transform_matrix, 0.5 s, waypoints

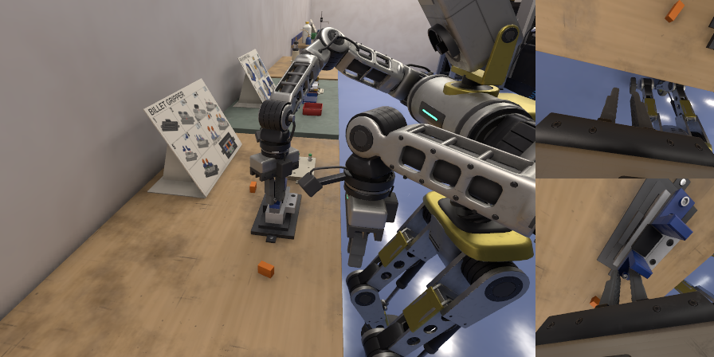R 461 35 92, 0 0 -100, -78 -62 0, 17. L 330 300 152, 0 0 -100, -17 -99 0, 21. Base. Camera 466 697 507, 1 -88 -48, -100 -2 0
right matrix: 0.622 -0.783 0.001 0.461 -0.783 -0.622 -0.004 0.035 0.003 0.002 -1.000 0.092; gripper: 0.017
left matrix: 0.986 -0.168 0.001 0.330 -0.168 -0.986 -0.002 0.300 0.001 0.001 -1.000 0.152; gripper: 0.021
base: 0.000 0.000 0.000

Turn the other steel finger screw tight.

right matrix: 0.983 0.183 0.002 0.460 0.183 -0.983 -0.003 0.035 0.001 0.004 -1.000 0.092
left matrix: 0.986 -0.168 0.001 0.330 -0.168 -0.986 -0.001 0.300 0.001 0.001 -1.000 0.152
